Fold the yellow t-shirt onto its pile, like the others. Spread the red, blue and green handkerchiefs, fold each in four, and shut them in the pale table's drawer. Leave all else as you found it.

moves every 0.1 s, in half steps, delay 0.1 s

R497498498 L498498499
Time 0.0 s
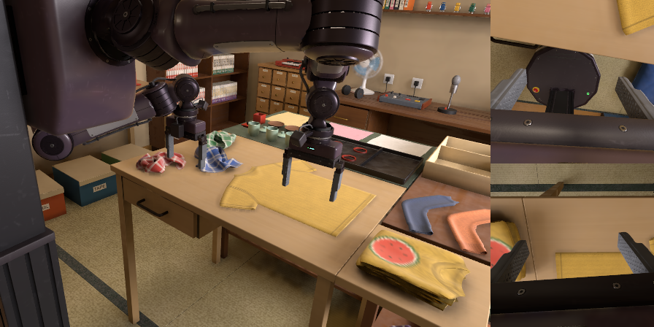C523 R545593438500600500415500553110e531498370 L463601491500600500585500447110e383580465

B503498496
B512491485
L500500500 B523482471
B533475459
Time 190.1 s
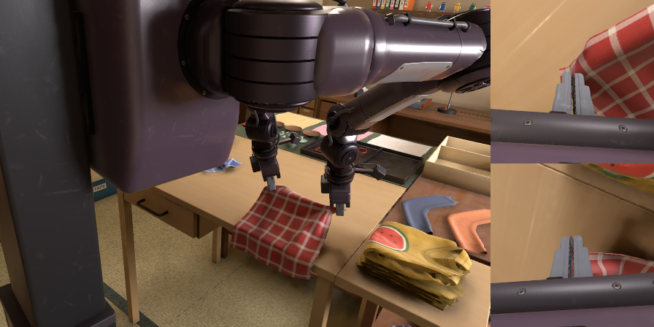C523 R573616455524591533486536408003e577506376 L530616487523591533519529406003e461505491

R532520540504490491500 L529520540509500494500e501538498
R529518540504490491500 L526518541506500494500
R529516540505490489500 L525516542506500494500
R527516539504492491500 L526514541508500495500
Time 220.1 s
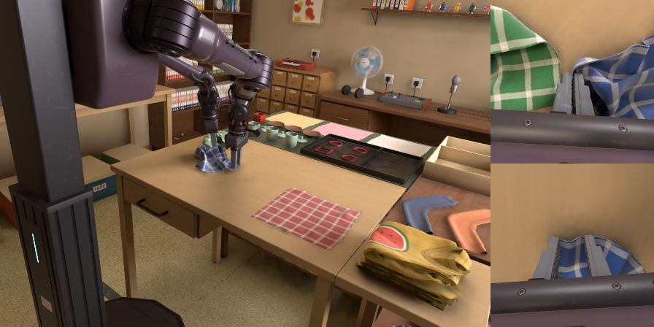C523 R499634564500600500463500407029e509534497 L477630597518598501507500400002e406524568

R499506494498502499497
hold
R499506494500500500500
hold
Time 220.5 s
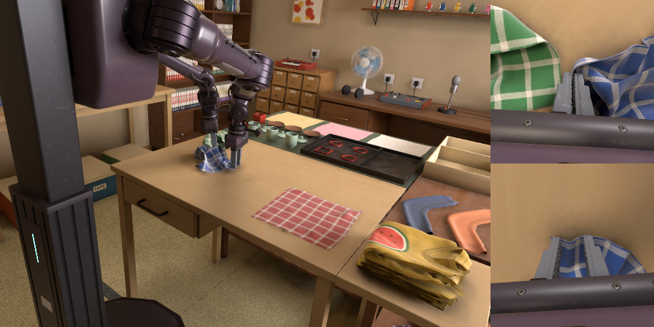C523 R499634564500600500462500407027e509534497 L477630597518598501507500400002e406524568

R499506494500500500496
hold
hold
hold
R499506494498500499496
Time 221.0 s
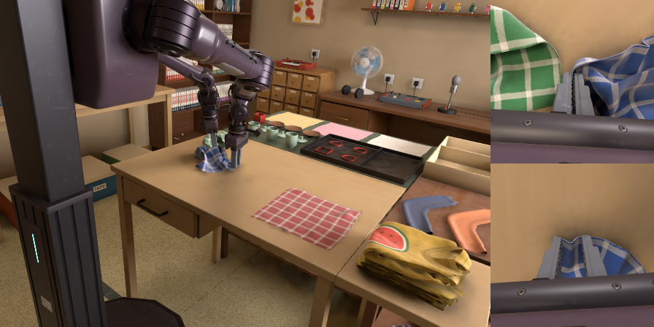C523 R499634563500600500463500407023e509534497 L477630597518598501507500400002e406524568

hold
hold
hold
R497506493500500500497
hold
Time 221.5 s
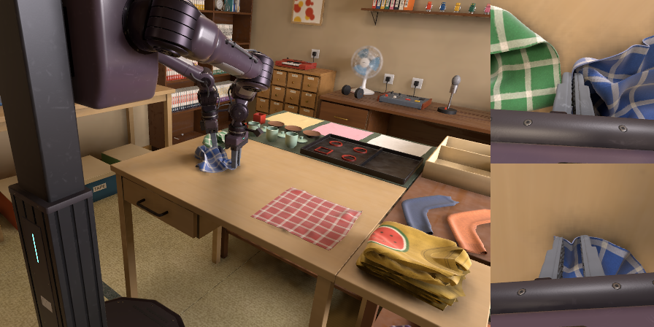C523 R499634563500600500463500407017e509534497 L477630597518598501507500400002e406524568

hold
hold
R499506494500500500496
hold
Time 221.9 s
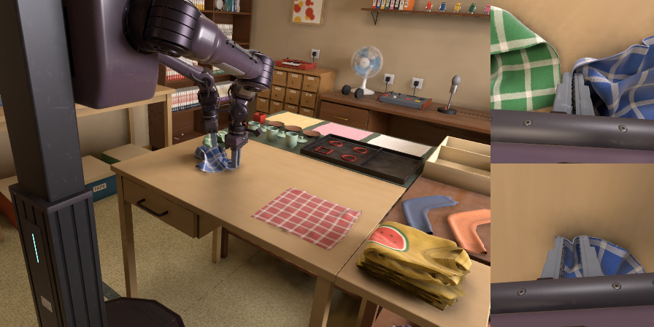C523 R499634563500600500463500407014e510534497 L477630597517598501507500400002e406524568

R499506494
hold
R499506494498500499493
R499506494498500499493
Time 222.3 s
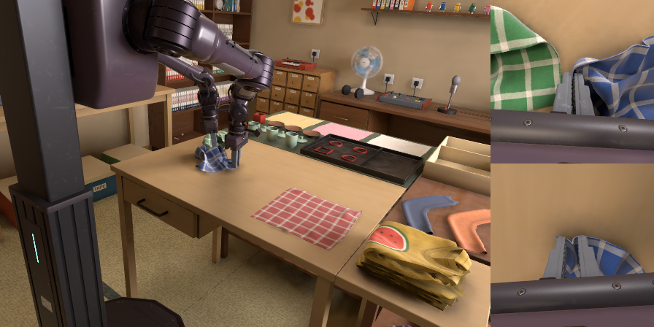C523 R499634563500600500463500407005e509534497 L477630597518598501507500400002e406524568

hold
R499506494500500500500
hold
hold
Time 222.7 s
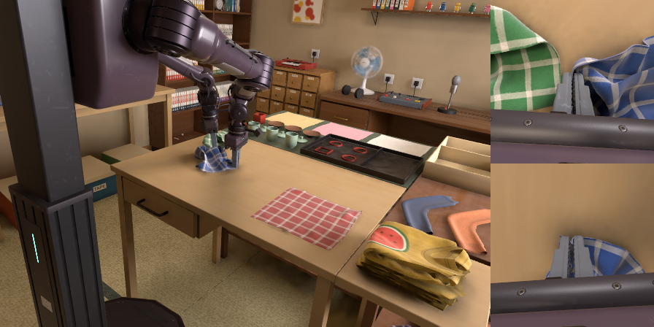C523 R499634563500600500463500407005e510534497 L477630597518598501507500400002e406524568

hold
R499508494
hold
R499506494
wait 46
R500490493 L497484498500502500500
R500474493500502500500 L497468498500504500500
R501466496500504500495 L495460497500506500500
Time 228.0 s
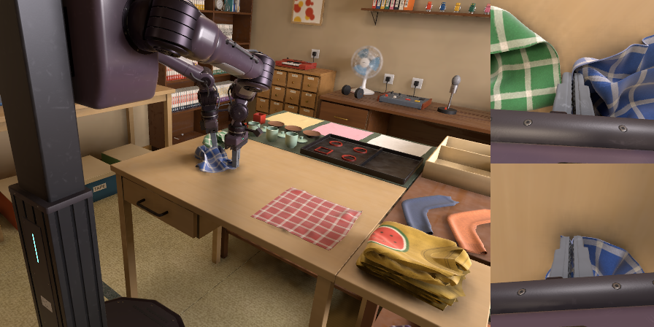C523 R499633563500600500463500407003e511533496 L477628597518598501506500400002e404521569

R501464496 L495460492500506500500
R502464494500502500500 L495458492502506501500
R501464496500504500500 L492460490502508501500
R499462494501504498500 L487462491503508502500
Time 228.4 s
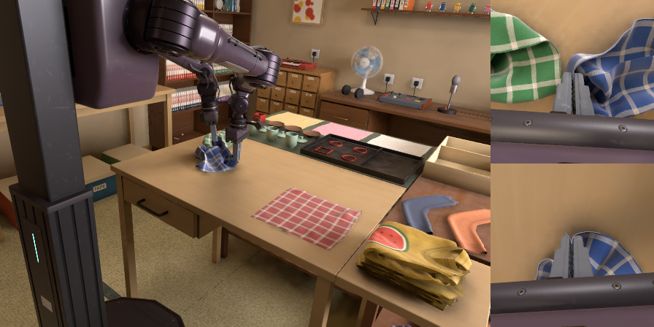C523 R500625562500600500460500408003e514530494 L476619596517598501501501400002e401516572

R499462494504504498500 L482462488505510503500
R496462488507504497500e522476488 L477462485507510504500
R492460483507504497500e524470485 L470462480508510505500
R488460478505504496500e520470487 L463464476508510505500
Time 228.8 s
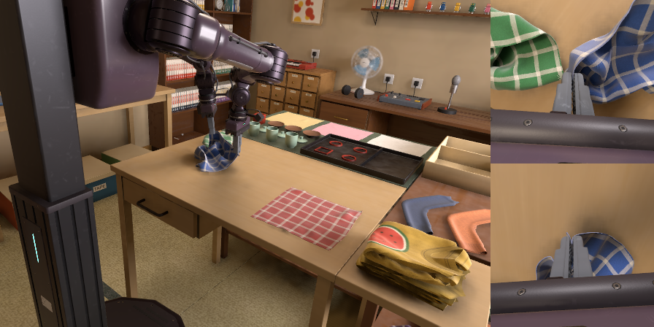C523 R499617561502600503458504410003e520525490 L472611594515599504494505400002e395509575

R484462473505504496500e520466487 L457466474507512504500
R484462470507504497500e521462485 L454466472507512504500e465468510
R484460470505504496500e519462486 L453464469509510504500e466466509
R484460470505504496500e515462488 L454462468508510505500e468468505
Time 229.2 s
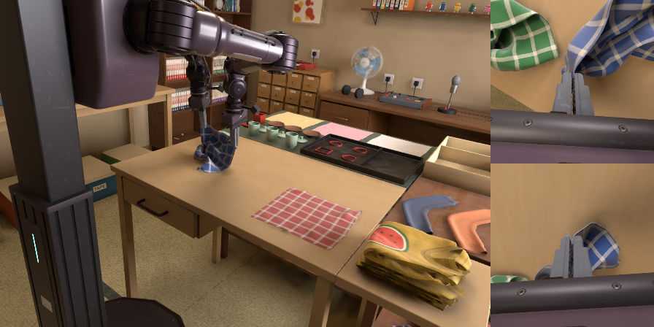C523 R496608555505600508455509411003e525517486 L463603588512599509485511402002e386502578

R484460470507504497500e512462489 L455462466508512505500
R485460471506504499500e513456487 L461462468507512504500
R489460473504504498500e511456490 L467460469507512504500
R490460475504504498500e505460492 L474460471505512503500
